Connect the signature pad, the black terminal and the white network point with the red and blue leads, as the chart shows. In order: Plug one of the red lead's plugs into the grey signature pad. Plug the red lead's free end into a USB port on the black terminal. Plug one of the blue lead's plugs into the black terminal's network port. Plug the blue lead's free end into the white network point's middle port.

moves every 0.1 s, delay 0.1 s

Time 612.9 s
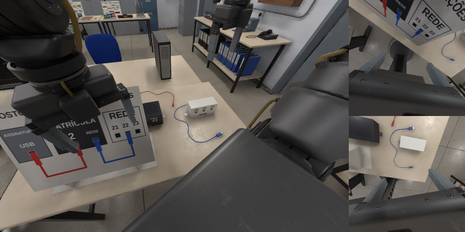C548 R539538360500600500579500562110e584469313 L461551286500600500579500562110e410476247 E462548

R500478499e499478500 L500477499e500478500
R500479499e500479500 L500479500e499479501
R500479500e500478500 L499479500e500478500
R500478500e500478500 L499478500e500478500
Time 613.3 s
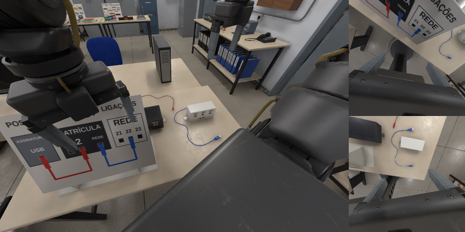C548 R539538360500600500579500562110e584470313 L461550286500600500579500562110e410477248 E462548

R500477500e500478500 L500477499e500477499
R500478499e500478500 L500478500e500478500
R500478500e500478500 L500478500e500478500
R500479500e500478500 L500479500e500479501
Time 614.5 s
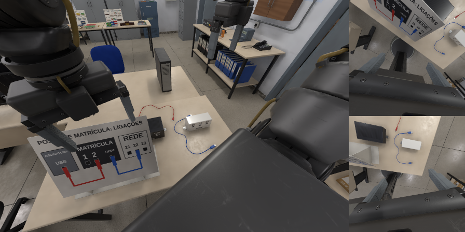C548 R539538360500600500579500562110e583470313 L461550286500600500579500562110e410477247 E462548

R500478500e500478500 L500478500e500478500
R500478500e500478500 L500478500e500478500
R500477500e500478500 L500477499e500478500
R499478499e500479500 L500479499e499479500
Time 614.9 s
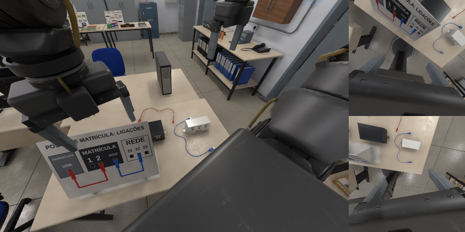C548 R539538360500600500579500561110e584469313 L461550286500600500579500562110e410476247 E462548

R500480499e500479500 L499480500e499479500
R500479500e500478500 L499479500e500478500
R500478500e500478500 L500478500e500478500
R500478500e500478500 L500478500e500478500
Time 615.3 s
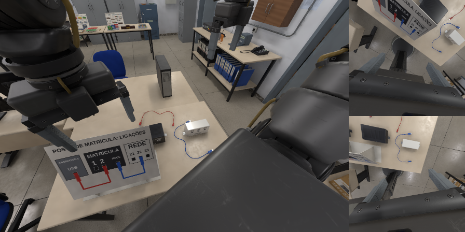C548 R539538360500600500579500561110e584469313 L461551286500600500579500562110e410476247 E462548

R500478499e500478500 L500477500e500478500
R500479499e501479501 L500479499e500479501
R500481500e502480502 L500481499e499480502
R500485500e503482503 L500486500e498483503
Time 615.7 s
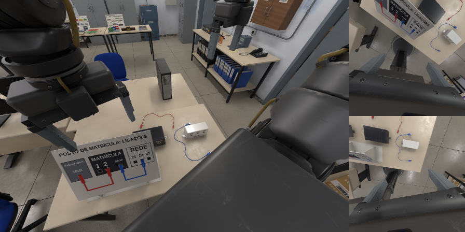C548 R539538359500600500579500562110e584470313 L461550286500600500579500562110e410477247 E462548

R500491500e502488502 L500490500e499488502
R499495500e501494501 Le500494501
L500498500
hold
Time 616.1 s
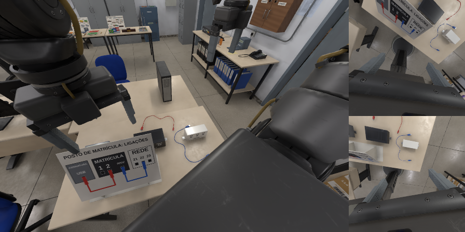C548 R539540360500600500579500561110e585471314 L461552286500600500579500562110e410478248 E462548

R500499500
hold
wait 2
B500500496
B501500489
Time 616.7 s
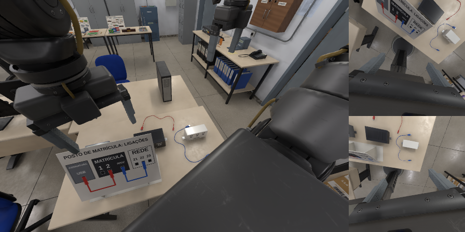C548 R539540360500600500579500561110e584471314 L461552286500600500579500562110e410478248 E462548

B502500481
B503500473
R502500500 B504500465
B505500457
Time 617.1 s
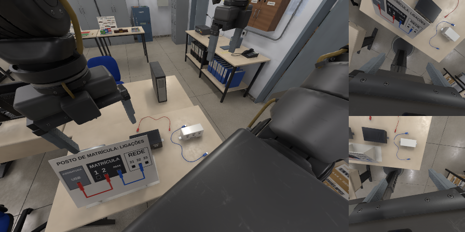C548 R539540360500600500579500561110e585471314 L461552286500600500579500562110e410478248 E462548

B506500450
B507500444
L501500500 B507500438
B508500432
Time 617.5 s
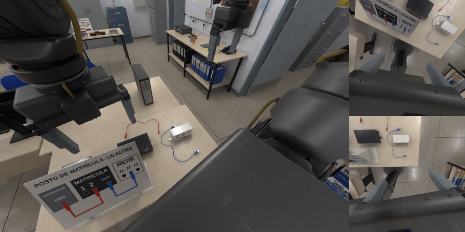C548 R539540359500600500579500561110e583471315 L461552286500600500579500562110e410478246 E462548

B508499428
R502500500 L501499500 B509499425
B509499420
B510499417
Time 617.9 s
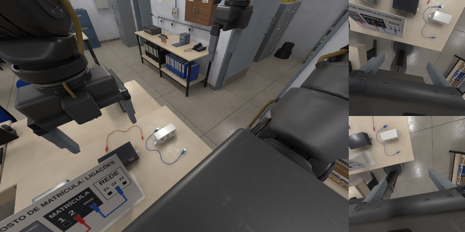C548 R540540360500600500579500561110e585471313 L461552286500600500579500562110e410478248 E462548

B510499415
B510499414
B510499414
B510499414
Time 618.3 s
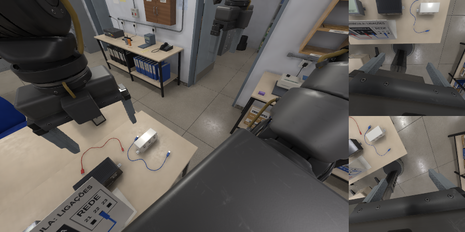C548 R540540360500600500579500561110e582471315 L461552286500600500579500562110e410478245 E462548

B510499414
L501500500 B509499416
B509499417
B509499423
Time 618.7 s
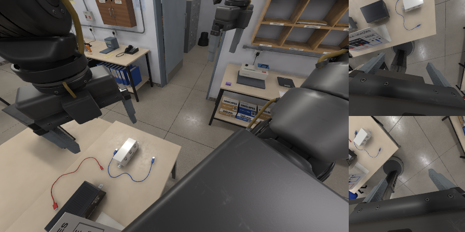C548 R540540359500600500579500561110e583471315 L461552286500600500579500562110e410478245 E462548

B509499425
B508499431
R499499499 B507499435
B507499440
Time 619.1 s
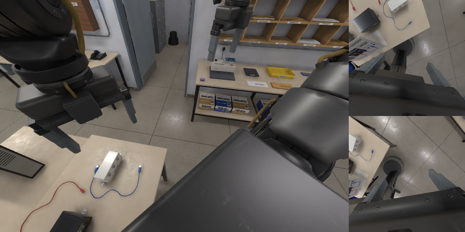C548 R540540359500600500579500562110e585471313 L461552286500600500579500562110e410478248 E462548

B506499448
L499499499 B505500455
B504500461
R498500499 B504500468
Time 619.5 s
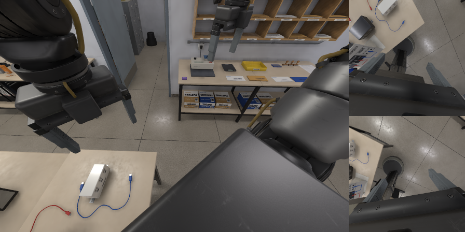C548 R540540359500600500579500562110e584471314 L461552286500600500579500562110e410478247 E462548

B503500475
L499500499 B502500484
R498499500 B501500492
L499500499
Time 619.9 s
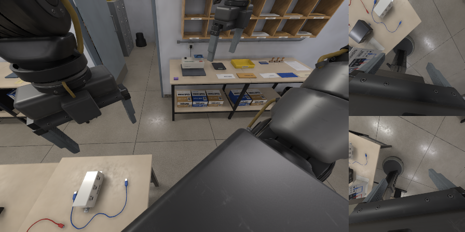C548 R539540359500600500579500561110e584471313 L461552286500600500579500562110e410478248 E462548

hold
hold
R500500500
hold
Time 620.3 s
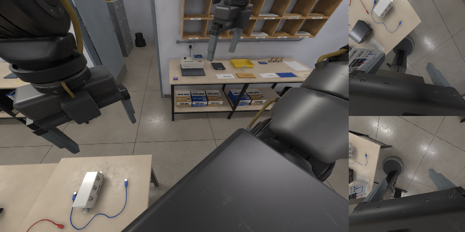C548 R539539360500600500579500562110e585471314 L461552286500600500579500562110e410478248 E462548

hold
hold
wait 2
E510501
E533503
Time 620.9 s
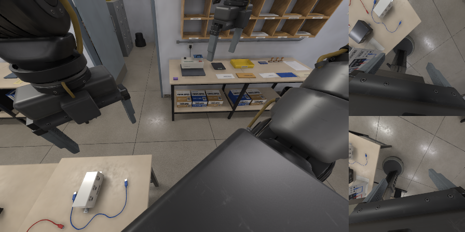C548 R539540360500600500579500562110e584471314 L461552286500600500579500562110e410478248 E462548

E566506
E600509
E628512
E645513
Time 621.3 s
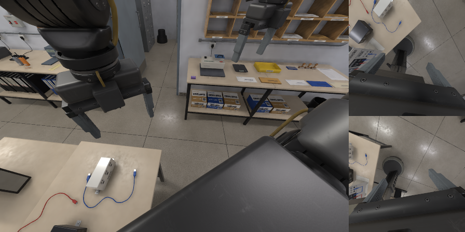C549 R565539348500600500590500543110e600471294 L474552293500600500590500543110e416478267 E475550

E651514
E644513
E624511
E593508
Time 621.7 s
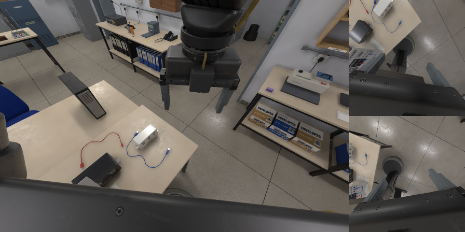C553 R621538289500600500599500484110e617470225 L514551297500600500599500484110e451477309 E510553

E557505
hold
hold
hold
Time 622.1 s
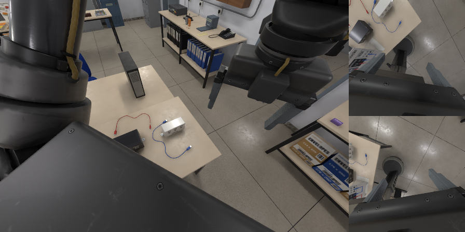C554 R632538249500600500589500453110e609469188 L533550289500600500589500454110e478476320 E528554

hold
hold
hold
L494509506500493500460e493500504
L488520513500484500460e489504513
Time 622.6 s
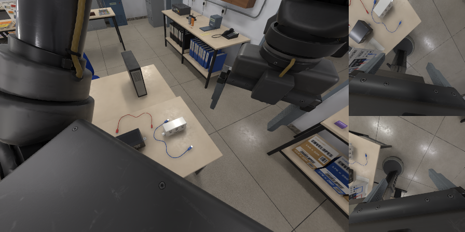C554 R633538247500600500588500452110e609469187 L534550289500600500588500453110e479476321 E529554

L481531521499476500460e487515525
L478537526499471500460
L475542529499467500460
L475543529499465500460
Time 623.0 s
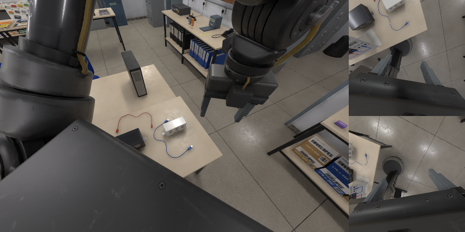C554 R633537247500600500588500452110e608469187 L525565299500600499600500493063e473484333 E529554

L475544529499464500468
L476544529499465500500
L477544529499465500500
L477544529500465500500e481532526
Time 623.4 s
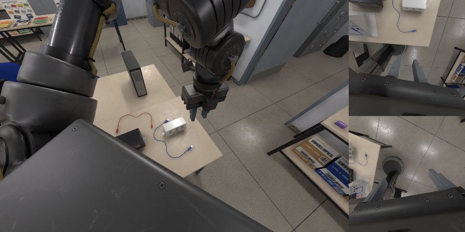C554 R633537247500600500588500452110e608469187 L515584311501600498591500541031e465499347 E529554

L477545530500464500500e479532523
L476545530500464500500
L476544529500465500500
L474543528500465499500
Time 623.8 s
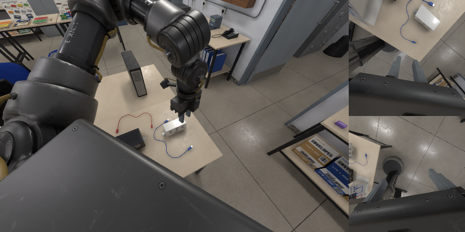C554 R633538247500600500588500453110e609469187 L507600321502600498564501577031e459509354 E529554

L473543528500464499500
L471543527500464498500
L471542527500465498500
L470542526500465498500e460533505
